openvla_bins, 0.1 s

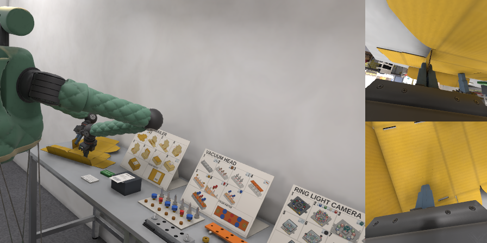R -614 219 2279, -31 78 55, 51 -35 79, 0. L -721 143 2428, -37 80 -47, 90 20 -38, 2. Base. Camera 1704, 11 -96 -25

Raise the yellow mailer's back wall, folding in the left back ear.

127 128 128 128 128 128 0 126 127 124 149 132 119 0 128 128 128
